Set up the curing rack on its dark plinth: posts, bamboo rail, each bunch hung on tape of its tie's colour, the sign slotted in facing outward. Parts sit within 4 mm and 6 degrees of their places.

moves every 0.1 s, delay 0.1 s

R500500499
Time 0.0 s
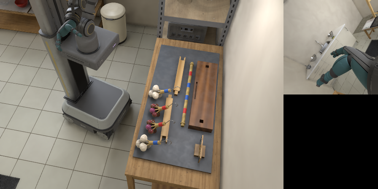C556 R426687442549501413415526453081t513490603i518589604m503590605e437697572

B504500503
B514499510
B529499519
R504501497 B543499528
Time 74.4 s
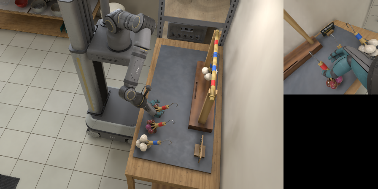C556 R522777420560555558533548419038t512514604i518565605m503565605e501697477

hold
hold
R500500500500500501500
R501503500500500502500t500502500
R502509502500501503500t501506500i499497500m500498500
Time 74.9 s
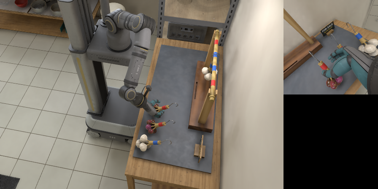C556 R522777420560556558533549419038t512514604i518565605m503565605e501697477

R504516505500501504500t500503500i499499500
R507522508500501505500t500503500i500498500
R509522509500501505500t500508498i500495499m500496499
R510518510t500504500i500496500m500495500
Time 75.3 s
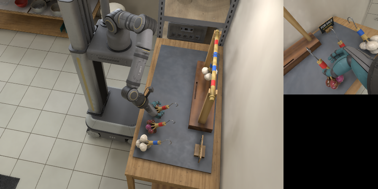C556 R523783422557559557530550419032t513518604i518563605m503563605e503698478

R508512508i500497500m500495500
Rt500501501i500497501m500496500
R502502502t500502500m500495500
Rt500503500i500496500m500495500
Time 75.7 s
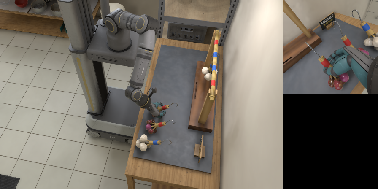C556 R526787424557560557528551419023t513522604i518559605m503558605e505699479

Rt500503500i500495500m500495500
Rt500503500i500495500m500495500
Rt500503500i500495500m500499500
Rt500498500i500495500
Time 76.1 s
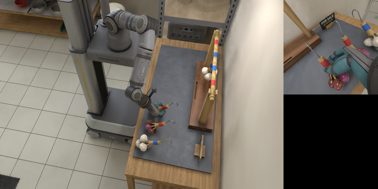C556 R526787425557560557528551419016t513525604i518553605m503553606e505699479

Rm500501499
Rt500507498i500496499m500496499
Rt501516495i500494497m501494498
Rt502521494i499491496m501493498
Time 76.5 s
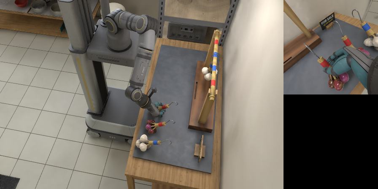C556 R526787425557560557528551419014t513524604i518550606m503552605e505699479

R500499500500500498500t502518494
R500498500499500494500i499490496
R499496500498500488500e493502493
R499494500497500483500e490503490
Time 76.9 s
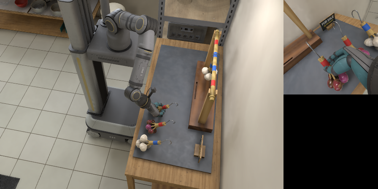C556 R526787425559558556530549418012t513527604i517551605m504551605e505699479

R499491501496500480500
R499488501496500480500
R502481504496500482500
R506472509497500486500
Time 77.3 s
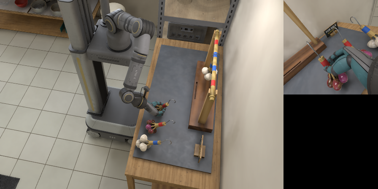C556 R526783425571545554540537416012t513527604i517551605m504552605e500700475

R514464519498500489500
R521461529498501491500
R527462538498501491500
R531466544498501491500
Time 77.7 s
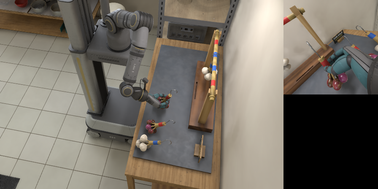C556 R531771432577537552544529415012t513527604i517550605m504552605e499693478

R534471548498500490500m500493497
R535476550498500489500e501476531
R536480551498500489500
R536482552498500489500
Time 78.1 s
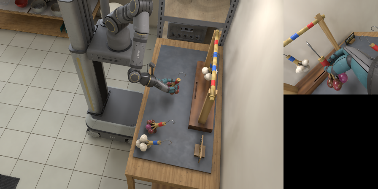C556 R541762446581530550546522414011t513527604i517550605m504551605e498681490

R537484552498500489500
R537484552498501489500
R537485552498501489500
R537484552498502490500
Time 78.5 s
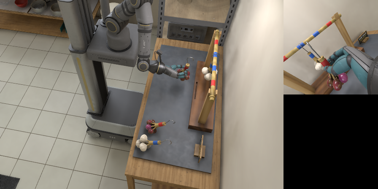C556 R555755466585519549547512413011t513527604i517550605m504551605e498676499

R537484550498502491500
R539483546498502492500
R539485538498502494500
R537488526499502496500
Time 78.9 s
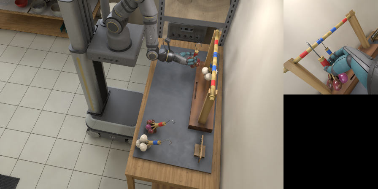C556 R567750481588512547546506412011t513527604i517550605m504551605e498673507

R528493515
hold
R505499501500500499500
hold
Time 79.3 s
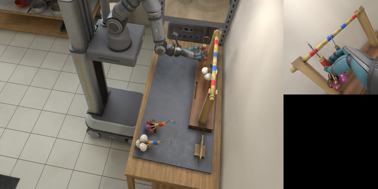C556 R577747489589509545545503411011t513527604i517550605m504551605e500673511

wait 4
R500499499
hold
hold
R504499498497498499500
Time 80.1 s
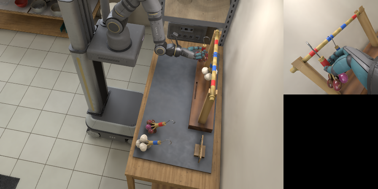C556 R577746489589509545545503411011t513527604i517550605m504551605e500673511

R508499498495496499500
R513499497
R515499496
R519501495e510507502
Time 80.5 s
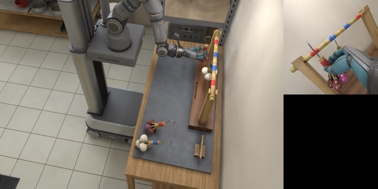C556 R580746488587510548548498412011t513527604i517550605m504551605e501674510

R522502495
R522504496
R520506497t502515495m500492497
R515510498
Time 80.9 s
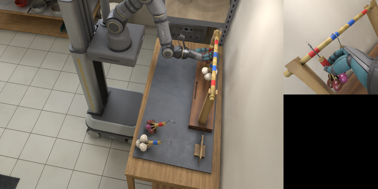C556 R587747487587510548548498412011t513527604i517550605m504551605e505677511

R511512499
R506512500
R503510500
R501506500
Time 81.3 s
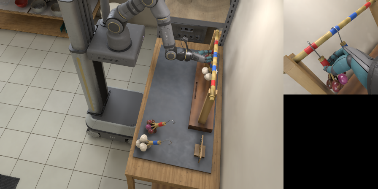C556 R591751487587510548548498412011t514526604i517550605m503550605e509680510

R500503500
hold
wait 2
R499500500498501499500t500516495i500491497m500494497
R499500501496502498500
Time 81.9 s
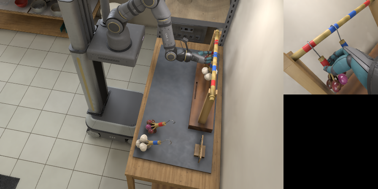C556 R591753487587510548548498412011t514526604i517550605m503550605e510682510

R499501501
R500502501t500512496i500493498m500495498
Rt500504499i500498499m500498499
Rt500499500i500501500m500501500
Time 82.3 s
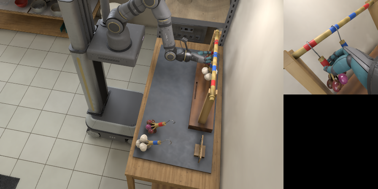C556 R591753487588510546546495412012t513526604i517550605m503550605e511682510

R500500499t500499500i500501500
Rt500499500i500502500m500502500
Rt500498500i500502500m500502500
Rt500495500i500506500m500507500
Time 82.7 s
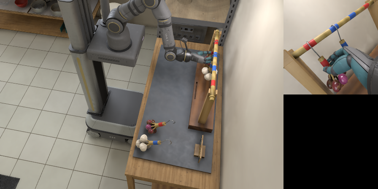C556 R591753487588510546546495412015t514524605i517552605m503552605e511682510

Rt500493500i500508500m500509500
Rt499495500m501507500
Ri500504500
hold
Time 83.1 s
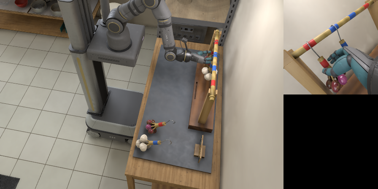C556 R591753487588510546546495412029t513518605i517559605m503560605e511682510

hold
hold
hold
hold
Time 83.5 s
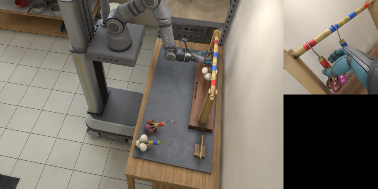C556 R591753487588510546546495412031t513518605i518561605m504561605e511682510

hold
R494499497t500496500i500504500m500504500
R487498493
R478498488t500497500
R471498485499501501500
R464499480499502502500
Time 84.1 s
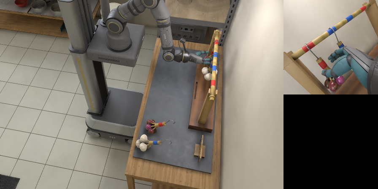C556 R587753485588510546546495412038t513514605i518564605m504565605e510681509

R458500475499504503500
R453502469500506505500
R452504464499509507500
R452507460499511509500
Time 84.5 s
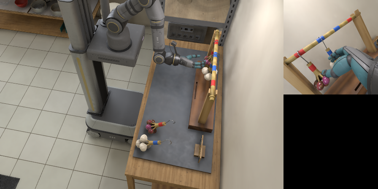C556 R576753478589513543544495410038t513514605i518565605m504565605e506678506

R454509458498512511500e488494493
R455511456499512512500e489495494
R457512455498513512500
R457512454498514512500
